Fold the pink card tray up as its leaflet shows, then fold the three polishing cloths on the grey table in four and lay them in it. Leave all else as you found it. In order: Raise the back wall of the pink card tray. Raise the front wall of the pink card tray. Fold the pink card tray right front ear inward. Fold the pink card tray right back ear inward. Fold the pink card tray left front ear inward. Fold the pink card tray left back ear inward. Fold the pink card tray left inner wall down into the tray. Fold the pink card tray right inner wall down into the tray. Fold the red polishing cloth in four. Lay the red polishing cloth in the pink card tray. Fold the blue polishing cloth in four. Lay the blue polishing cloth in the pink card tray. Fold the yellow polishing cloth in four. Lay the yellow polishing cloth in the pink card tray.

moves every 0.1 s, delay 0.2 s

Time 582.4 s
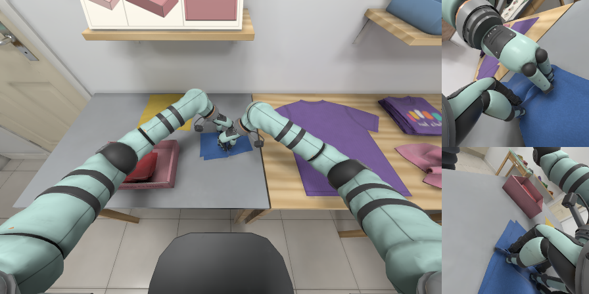C558 R503629323500600500400500499000t511530605i518542605m504543606e581593278 L502629341500600500400500494000t513469605i518458606m503458605e431586287 E500545

R500486498e499497502 L499486498500501500500
R500484499 L500484498
R499483499 L500483499500501500500
R499481498500501500500 L500481498
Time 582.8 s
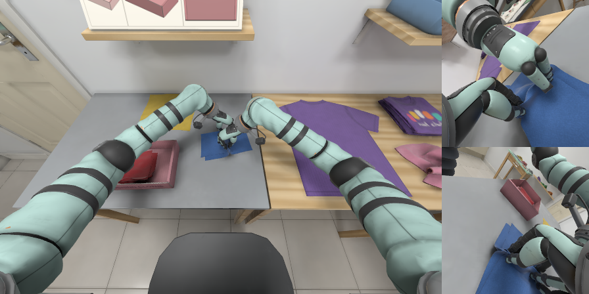C558 R504624323500600500400500499000t511530605i518542605m504543606e581591279 L502624341500600500400500494000t513469605i518458606m503458605e430585288 E500545

R499479497 L500478497500501500500
R499477496 L499477496500502500500
R499477496 L499478496t506457471
R499478496 L500478495500501500500
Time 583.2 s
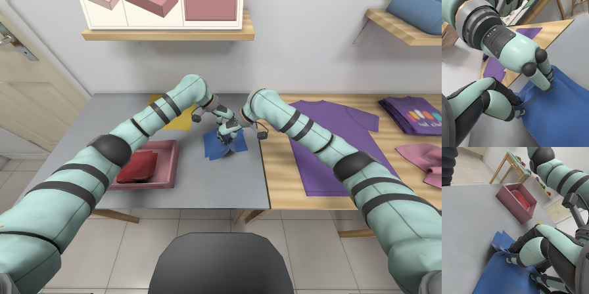C558 R503616322500600500400500500000t511530605i518542605m504543606e582587281 L502616340500600500400500496000t514469605i518458606m503458605e429581290 E500545

R499479495500501500500 L500478495500502500500
R499479493 L500478493
R499478491 L500478491499501500500
R498478489 L499479489499501500500
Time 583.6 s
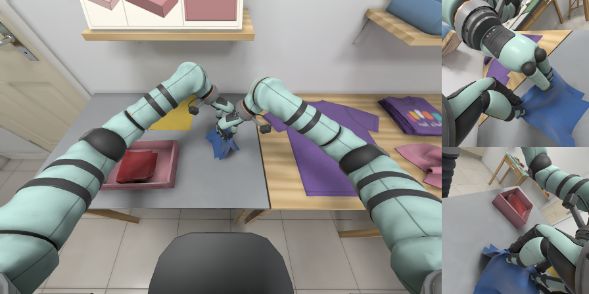C558 R503606320500600500400500501000t511530605i518542605m504543606e584582283 L502606338500600501400500498000t513469605i518458606m503458605e427577291 E500545

R498479488 L499479488500501500500
R498480487 L499480487500502500500
R498481486 L498481486
R498482485e500494503 L498483485
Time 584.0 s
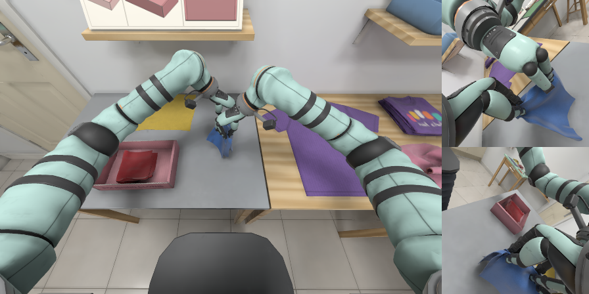C558 R502597316500600501400500501000t511530605i518542605m504543606e586577285 L502597334500600501400500500000t514469605i518458606m503458605e424573292 E500545

R497483485 L498484485
R497485483 L497485483
R497486481 L497485481
R496486479 L496486479
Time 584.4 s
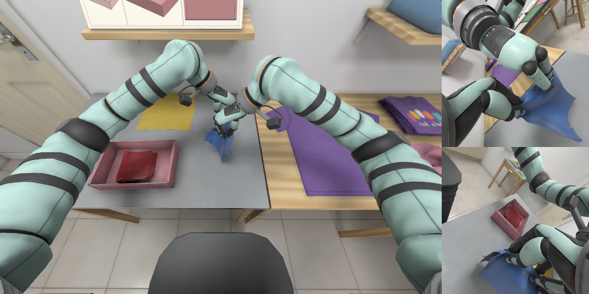C558 R501590310500600501400500501000t511530605i518542605m504543606e587573286 L501590327500600501400500501000t514469605i518458606m503458605e421569293 E500545

R496487478 L496487478
R496488478 L496488478
R496489479 L496490480
R496492482 L496492482
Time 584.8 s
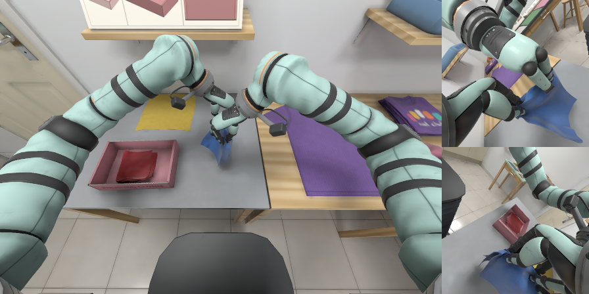C558 R500585301500600501400500501000t511530605i518542605m504543606e588569287 L500585319500600501400500501000t514469605i518458606m503458605e416567292 E500545

R497494486 L497493485
R498496490 L498495489
R499497493 L499497494
L500498497
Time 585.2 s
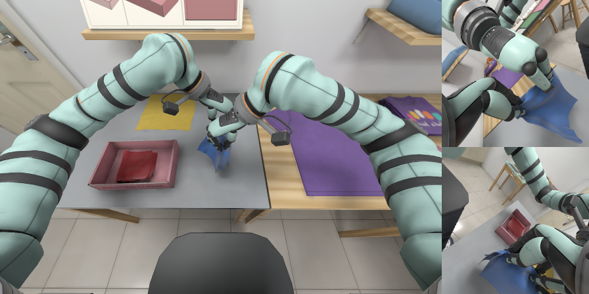C558 R498582294500600500400500501000t511530605i518542605m504543606e588566288 L498582312500600501400500501000t514469605i518458606m503458605e412565291 E500545

L500499498
hold
hold
hold
hold
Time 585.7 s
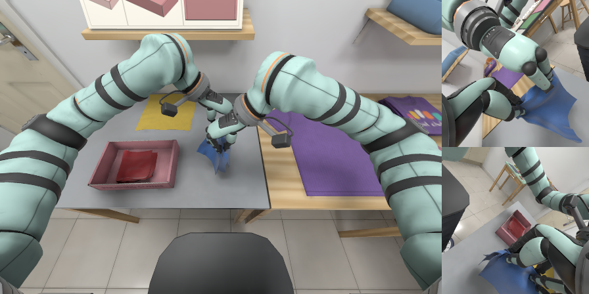C558 R498581293500600500400500501000t511530605i518542605m504543606e588565288 L498582311500600500400500501000t514469605i518458606m503458605e411564291 E500545

hold
hold
B500503500
B501513500
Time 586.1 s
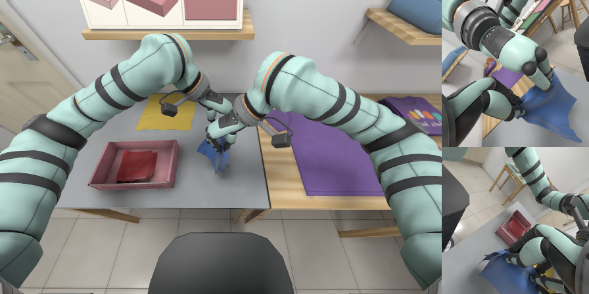C558 R498581293500600500400500501000t511530605i518542605m504543606e588565288 L498582311500600500400500501000t514469605i518458606m503458605e411564291 E500545

B502526500
B503539499
B503550499
B503557499
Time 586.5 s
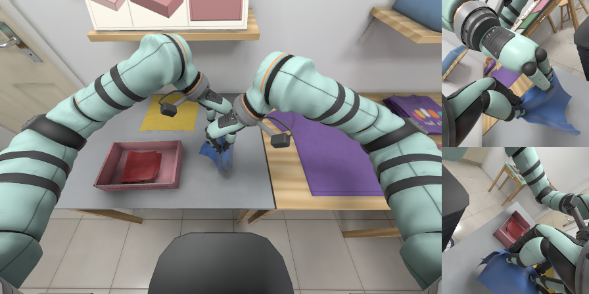C558 R497582293499600500400499501000t511530605i518542605m504543606e587565288 L497582311499600500400499501000t514469605i518458606m503458605e410564291 E500545

R499498498 B504560500
B504559500
B504554499
B503547499
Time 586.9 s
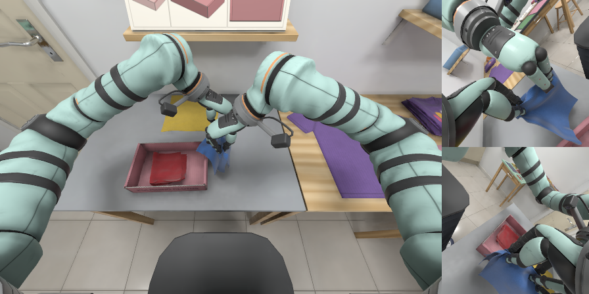C558 R498581293500600500400500501000t511530605i518542605m504543606e592565288 L498582311500600500400500501000t514469605i518458606m503458605e415564291 E500545

B502536500
B502523500
B501510500
hold
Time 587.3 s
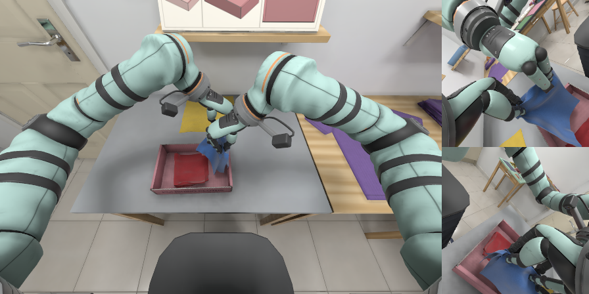C558 R499581293500600500400500501000t511530605i518542605m504543606e591565287 L499582311500600500400500501000t514469605i518458606m503458605e414564291 E500545

hold
hold
hold
hold
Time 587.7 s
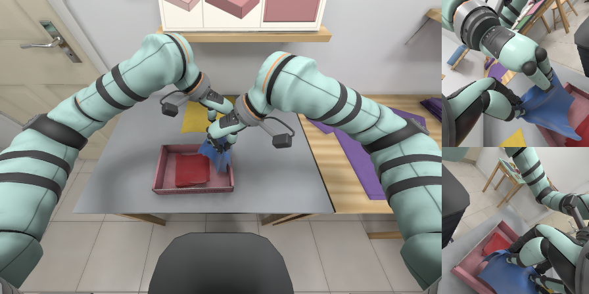C558 R498581293499600500400499501000t511530605i518542605m504543606e587565288 L498582311499600500400499501000t514469605i518458606m503458605e410564291 E500545

hold
hold
hold
hold
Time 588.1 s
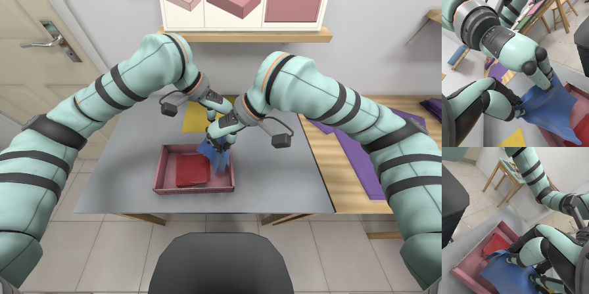C558 R498581293500600500400500501000t511530605i518542605m504543606e588565288 L498582311500600500400500501000t514469605i518458606m503458605e411564291 E500545

hold
hold
hold
hold
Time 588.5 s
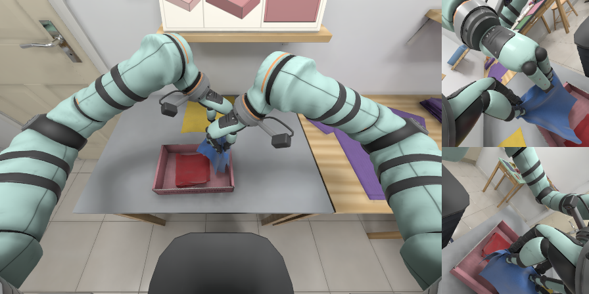C558 R498581293500600500400500501000t511530605i518542605m504543606e588565288 L498582311500600500400500501000t514469605i518458606m503458605e411564291 E500545

hold
hold
hold
hold
hold
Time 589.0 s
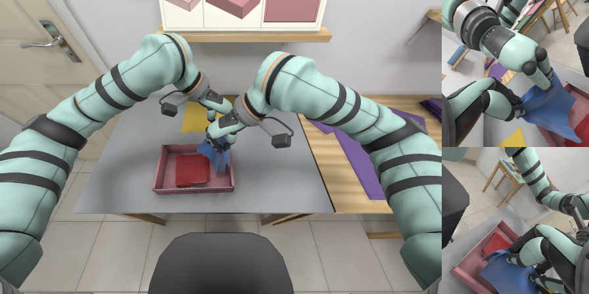C558 R498581293500600500400500501000t511530605i518542605m504543606e588565288 L498582311500600500400500501000t514469605i518458606m503458605e411564291 E500545

hold
hold
R497499498 L497498498
R494498497500500501500 L494498497500500501500
R488498496500500502500 L488498496500500502500
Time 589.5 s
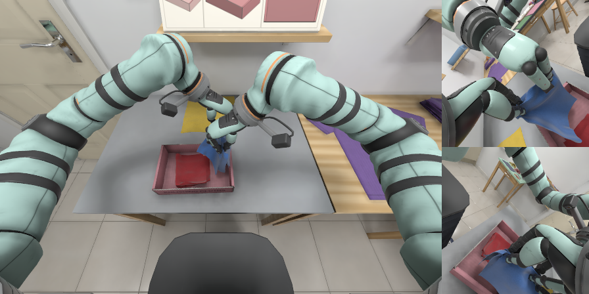C558 R498581293500600500400500501000t511530605i518542605m504543606e588565288 L498582311500600500400500501000t514469605i518458606m503458605e411564291 E500545

R483498495500499503500 L483498495500499503500
R477498494500499504500 L477498494500499504500
R473499493500499505500 L473498494500499505500
R472499494501499505500 L472498495500499506500
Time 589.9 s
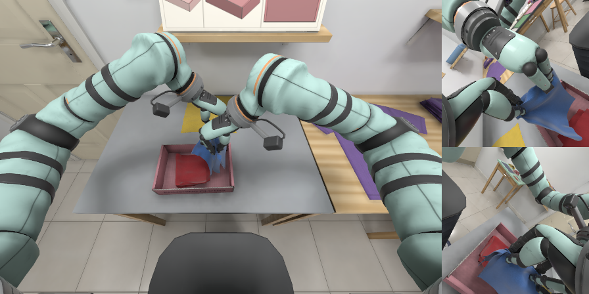C558 R493581292497600500400497500000t511530605i518542605m504543606e584566289 L493581309497600500400497500000t514469605i518458606m503458605e407563289 E500545

R473499496501499506500i495470480 L473498496500499506500
R474499497500499507500e479517500 L474499497500500506500
R474500498500500507500e479518499 L474500498499500507500
R475501499500500507500e481517498 L475501499499500508500
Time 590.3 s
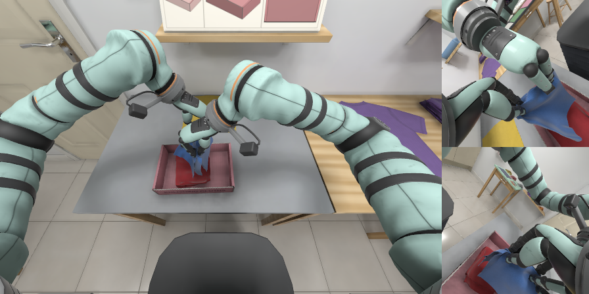C558 R481581290490599500401490499000t511530605i518542605m504543606e575569292 L481581308489599501401489498000t514469605i518458606m503458605e398559285 E500545

R477501499500500507500 L477501499500500507500
R480502499501500508500 L480501499500500507500
R483503499501500508500 L483503499500500507500
R486504499500500506500 L486505499500500506500
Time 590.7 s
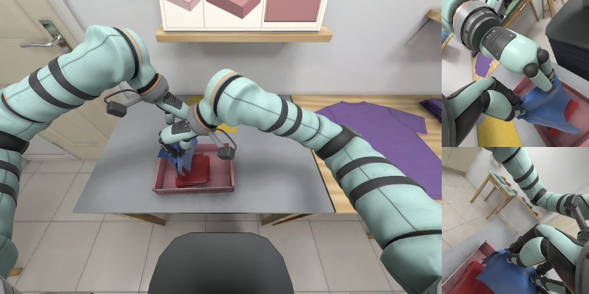C558 R469582290480598500402480499000t511530605i518542605m504543606e566576291 L469582307480598500402480498000t514469605i518458606m503458605e392555281 E500545

R489507499500501505500 L489507500500500506500
R491511498500501505500 L491510500500500505500
R493514498500500504500 L493513499500500504500
R496514499500500503500 L496514498500500503500
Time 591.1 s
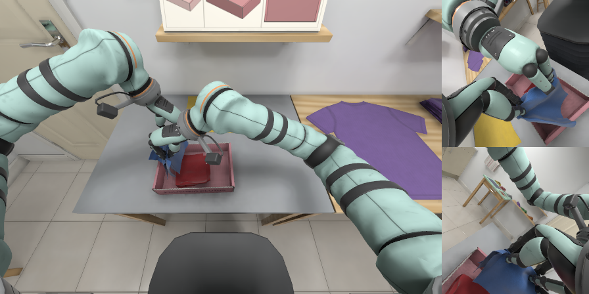C558 R462585290471596500404471499000t511530605i518542605m504543606e562582289 L462585308471596500404471499000t514470605i518458606m503459604e389553279 E500545

R499513499501500503500 L499513499500500503500e503512501
R503513499 L503513499
R506513499 L507513499
R508512499e507511491 L509512499
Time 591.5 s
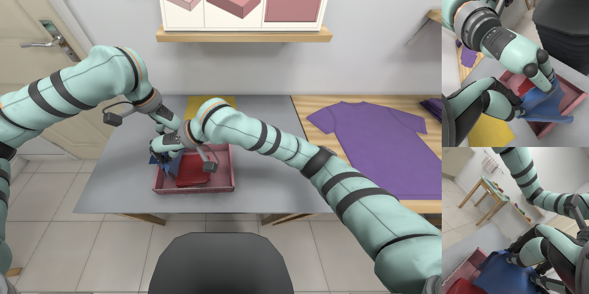C558 R459591290466594500406466499000t511531605i518542605m504543606e561589285 L459591308466594500406466499000t514470605i518458606m503459604e389557279 E500545

R510511499e508511492 L509511499
R510510499e509508493 L510510499
R510509499500500499500e509506494 L510509499501500499500
R511508498 L511507499
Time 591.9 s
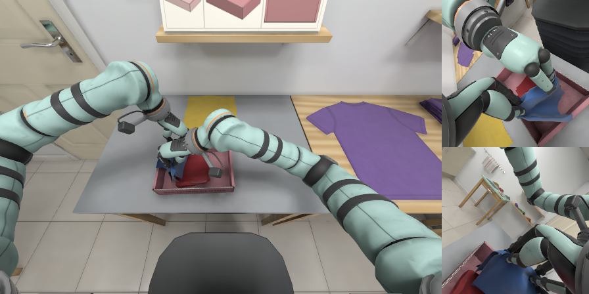C558 R462598290466594501406466499000t511531605i518542605m504543606e564594281 L462598308466594500406466499000t514470605i518458606m503459604e391561280 E500545

R511507498 L511507498
R510505499500500499500 L510505499500500499500
R509503499 L508503499
R506502499 L506501499
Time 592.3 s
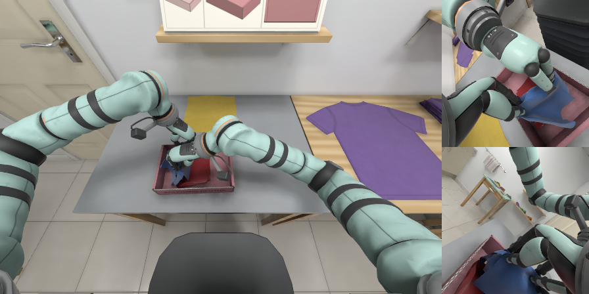C558 R467602290466594501406466499000t511531605i518542605m504543606e569597278 L467602308466594500406466498000t514470605i518458606m503459604e394565281 E500545

R504500499 L504500499
R502499499
hold
hold
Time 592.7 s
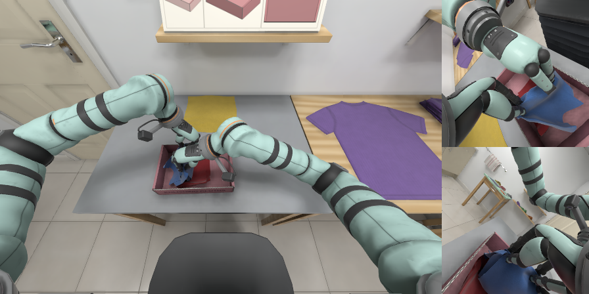C558 R469603290467594501406467499000t511531605i518542605m504543606e571597277 L469603308467595500405467498000t514470605i518458606m503459604e396566282 E500545

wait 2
R500497499 L500497499
R499495499500500501500 L499495499500500501500
R497493499500500502500 L497493499500500502500
R495491499500500503500 L495491499500500503500
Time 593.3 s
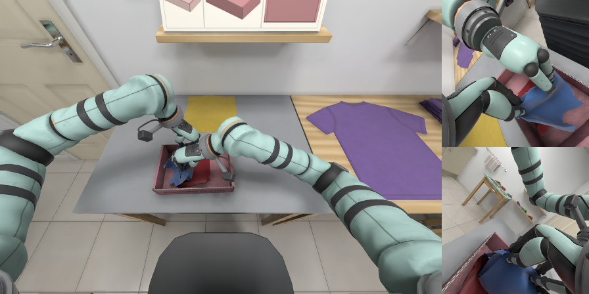C558 R469603290467594501406467499000t511531605i518542605m504543606e571597278 L469603308467594500406467498000t514470605i518458606m503459604e396566282 E500545

R492492499500500504500 L493492499500500504500
R490495499500500504500 L491495499500500504500
R489497499500500504500 L488497499500500504500
R487499498500500504500 L487498499500500504500
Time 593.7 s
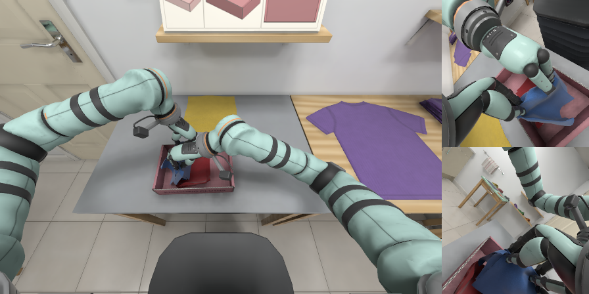C558 R466600290463593500407463499000t511531605i518542605m504543606e569597278 L466600308463593500407463498000t514470605i518458606m503459604e395563282 E500545

R490501499500500503500 L490501499500500503500
R495503499500500502500 L494503499500500502500
R498507499 L498506499
R500509499 L501509499
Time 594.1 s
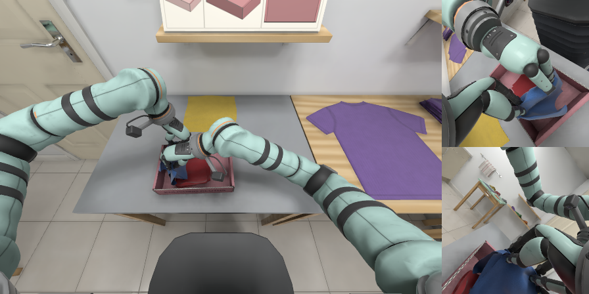C558 R461601290459591500409459499000t511531605i518542605m504543606e565599277 L461601308459591500409459498000t514470605i518458606m503459604e393561281 E500545

R505507498 L505508499
R510504498501500498500 L509504499500500499500
R513503499 L513502499501500498500
R515502499500499498500e510500498 L515502499501500497500
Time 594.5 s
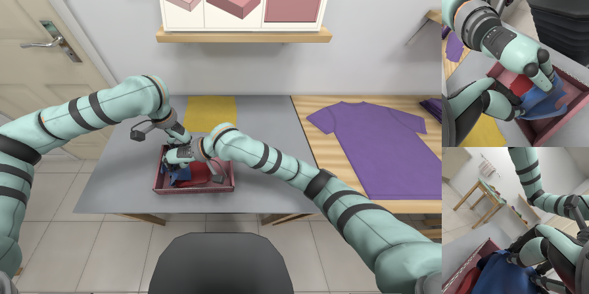C558 R462605290458591500409458499000t511531605i518542605m504543606e566602275 L462605308458591500409458499000t514470605i518458606m503459604e393563281 E500545

R515502499500499497500 L515502499500500497500
R513502499500500497500 L514502499500500497500
R512502499500500497500 L512502499500500497500
R512502499500500497500 L512502499500500497500
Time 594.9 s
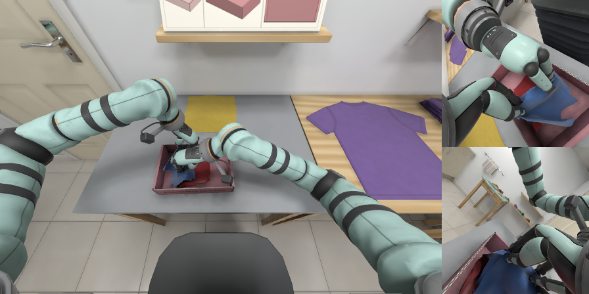C558 R468606290462593500407462498000t511531605i518542605m504543606e570601274 L468606308462593500407462498000t514470605i518458606m503459604e396566282 E500545

R511502499500500497500 L511502499500500497500
R510501499 L510501499e507510501
R507500499500500498500 L507500499501500498500e506508501
R504500499 L504500499
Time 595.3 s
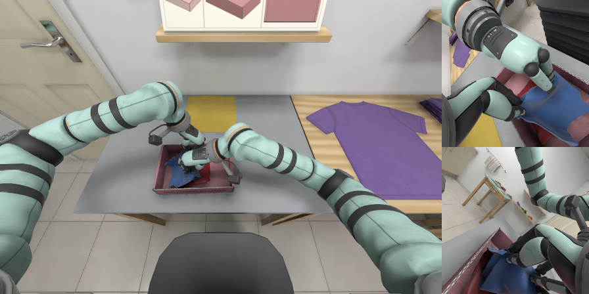C558 R473608290466594500406466499000t511531605i518542605m504543606e575600274 L473608308466594500406466498000t514470605i518458606m503459604e399568284 E500545

hold
hold
R502499500 L502499499
R505500500500500499500 L505500499500500499500
R508502499500500498500 L508502500500500498500
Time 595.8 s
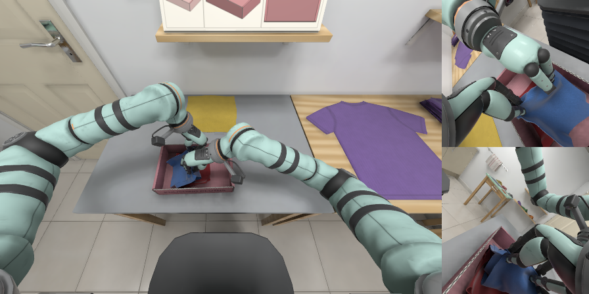C558 R475608290468595500405468499000t511531605i518542605m504543606e576599274 L475608308468595500405468498000t514470605i518458606m503459604e400570284 E500545

R511504499500500497500 L510504500500500497500
R512505500500500496500 L512505500500500496500
R512506500500500496500 L513506500500500496500
R512508500500500495500 L512508500500500496500
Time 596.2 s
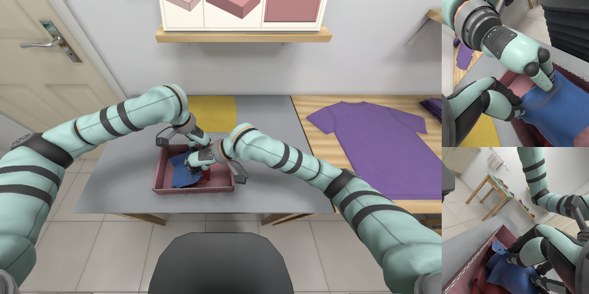C558 R478610290470595501405470499000t511531605i518542605m504543606e579599274 L478610308470595500405470498000t514470605i518458606m503459604e402572284 E500545

R512509499500500495500 L511509499500500495500
R511509499500500494500 L510509499501500494500
R510510499500499494500 L510509499501500494500
R509510499500499494500 L509510499500500494500
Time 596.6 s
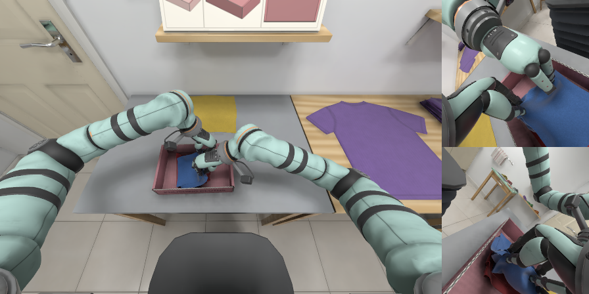C558 R483614290477597500403477499000t511531605i518542605m504543606e583597273 L483614308477597499403477498000t514470605i518458606m503459604e405578283 E500545

R509510499500500494500 L509511499500500494500
R508510499500500494500e501500499 L509511499501500494500
R508510499500500494500 L508510499501500494500
R507509499500500494500 L507509499500500494500
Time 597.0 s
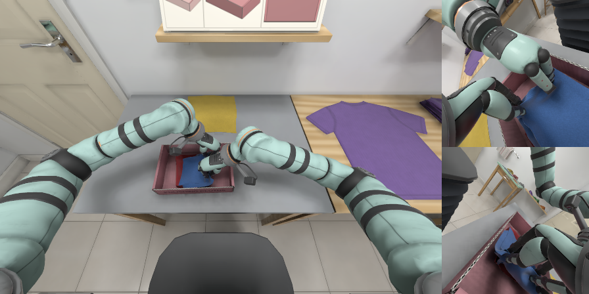C558 R488619290486599500401486499000t511530605i518542605m504543606e585596273 L488619308485599500401485499000t514470605i518458606m503459604e406584281 E500545

R506508499500500494500i495471481 L505509499500500494500
R504507499500500496500 L504507499500500495500e503514492
R503506499500500497500 L503505499501500497500
R502504499500500497500 L502504499501500498500
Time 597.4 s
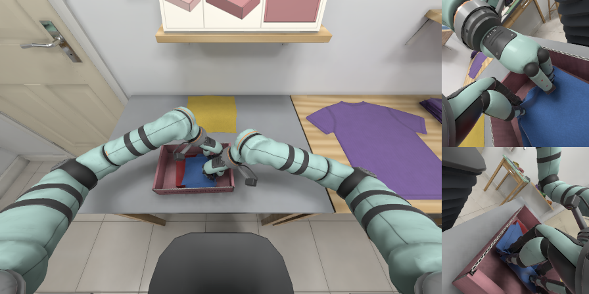C558 R491624290495600500400495499000t511530605i518541605m504543606e585596274 L491624308494600500400494499000t514469605i518458606m503459604e407590277 E500545

R501501499 L501502499
L501500499500500499500
hold
R500499499
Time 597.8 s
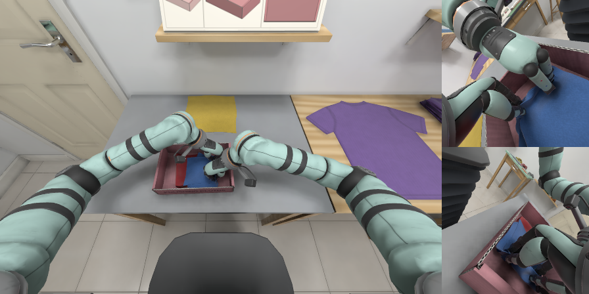C558 R492626290498600500400498499000t511530605i518542605m504543606e585596274 L492626308498600500400498499000t514469605i518458606m503459604e407594275 E500545

hold
hold
R502497499500500499500 L501498499500500499500
R503496500500500498500 L502496500500500498500
R504495500500500497500 L504494500500500497500
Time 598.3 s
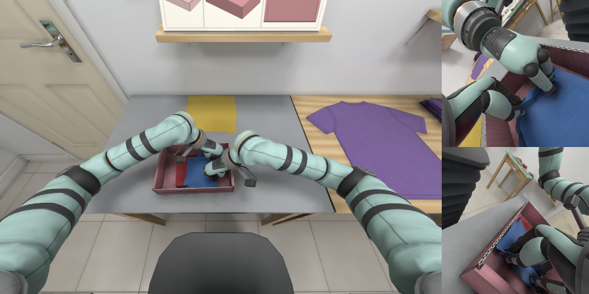C558 R492626290498600500400498499000t511530605i518542605m504543606e585596274 L492626308499600500400499499000t514469605i518458606m503459604e407594275 E500545

R505493500501500495500 L505493500500500496500
R506492501501500495500 L505493500500500495500
R506493501500500495500 L505494500500500495500
R505494500499500495500 L505494501500500495500
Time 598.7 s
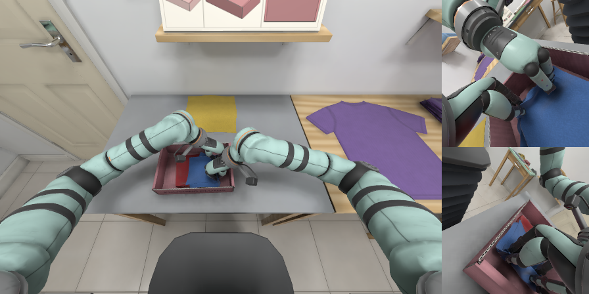C558 R494624291504600500400504499000t511530605i518542605m504543606e585593276 L494624309504600500400504499000t514469605i518458606m503459604e408594275 E500545

R505494500500500495500 L505494501500500495500
R506494501500500496500 L505494500500500495500i496530480
R506494501500500496500 L505494500500500496500
R504495500500500496500 L504496500501500497500
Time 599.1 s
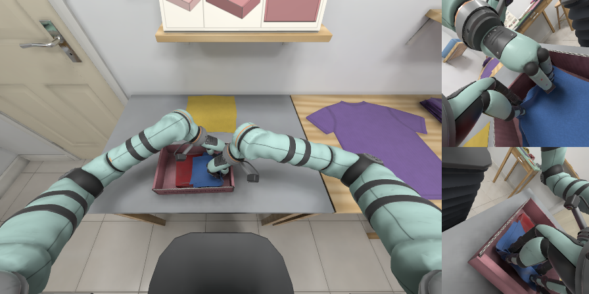C558 R497622291511599500401511499000t511530605i518542605m504543606e585588279 L497622309511599500401511499000t514469605i518457606m503459604e408595274 E500545

R503497500 L503497500501500497500
R501498499500500499500
hold
hold
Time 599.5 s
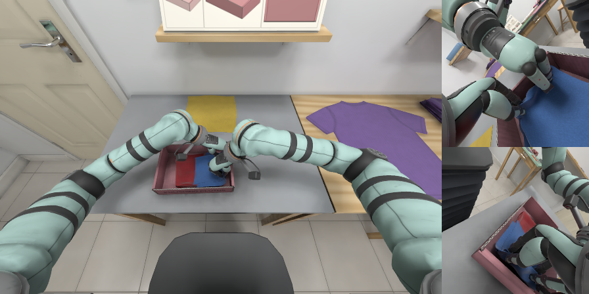C558 R499621292515599500401515499000t511530605i518541605m504543606e585585281 L498621310516599500401516499000t514469605i518457606m503459604e409596273 E500545

hold
Rt508541475i496474484m501487491 L500498499t505461476i497527484m502511494
Rt504522490i498491495m500499497 Lt502479490i499509495m501498498
Rt502496499i500512500m500514500 Lt500505499i500487501m500485501
Rt502486500i500519500m501514500 Lt499514500i500481500m501483501
Rt503482500i501520499m500517500 Lt499518501i499480499m501482501
Rt501487500i500513499m500510499 Lt499513501i500489499m501486500
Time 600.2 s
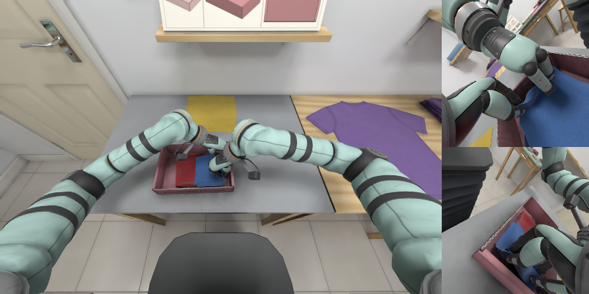C558 R499621292516599500401516499002t510532604i517545606m503547605e585585281 L498620310516599500401516499001t514468604i518455606m503453604e409597273 E500545

Rt500495500i500504500m500505500 Lt500505500i500497500
Lm500498500
Rt500501500m500499500 Li500501500m500502500
Ri500499500m500499500
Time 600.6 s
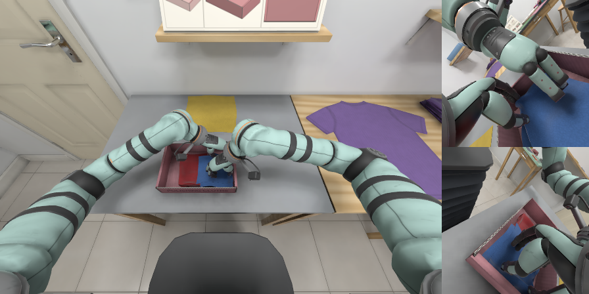C558 R499621292516599500401516499035t513516604i518563605m503563605e585585281 L498621310516599500401516499035t513484605i518437605m504435605e409597273 E500545

Lt500499500m500503500
L499498499
R499498499
R498498499 L499499499
L498499499
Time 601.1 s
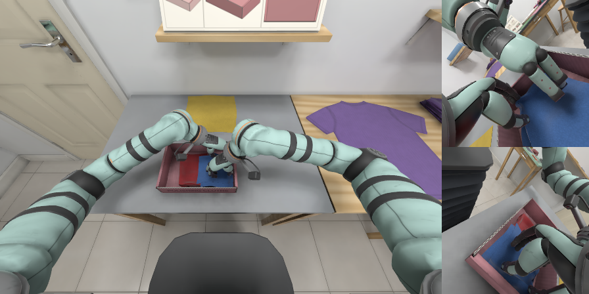C558 R499621292516599500401516499033t513517604i518562605m504562605e585585281 L498620310516599500401516499033t513483604i518438605m504438605e409596273 E500545

R499498499 L498498499
R499496499500500501500 L499496499500500501500
R499494499500500502500 L499493499500500502500
R499490499500500503500 L499489499500500503500
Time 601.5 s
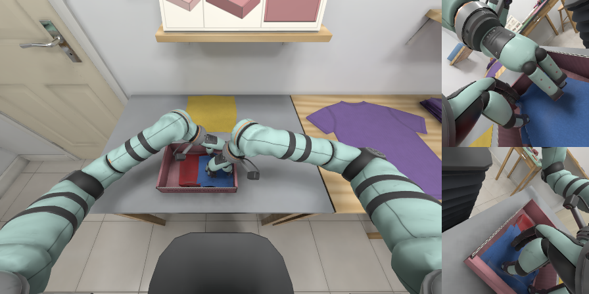C558 R498620292516599500401516499033t513517604i518562605m504562605e585585281 L498620310516599500401516499032t513483604i518438605m504438605e408596273 E500545

R499484499500500503500 L500484499500500504500
R499481499500500503500 L500481499500500504500
R499480499500500504500e501496501 L499480499500500503500
R500482500501502504500 L498482499500498503500
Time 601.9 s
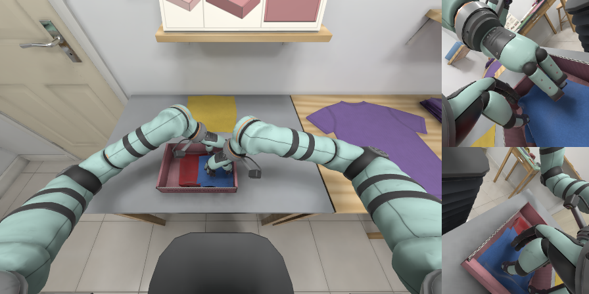C558 R497616292512599500401512499033t513517604i518562605m504562605e585583282 L497616310512599500401512499032t513483604i518438605m504438605e408592276 E500545

R502484500501505503500 L496484500500495503500
R507486502500509503500 L491486503499491503500
R514487504500513503500 L483487507499488504500
R519489506500514503500 L477489510500487504500e486490497
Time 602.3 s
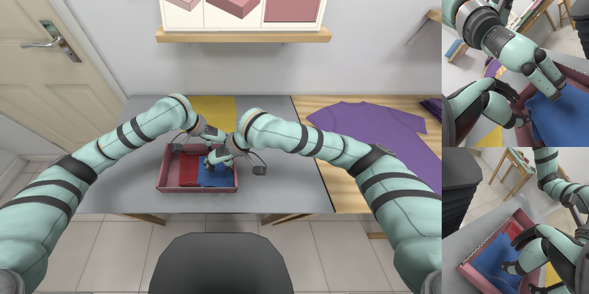C558 R497609292506600500400506502033t513517604i518562605m504562605e587581282 L496609310507600500400507495032t513483604i518438605m504438605e407586280 E500545

R521490506500512503500 L475490511500487503500e485492495
R518493505501510502500 L478492509499490502500
R512495504501507502500 L484494506500493502500
R507497502500504501500 L491496503
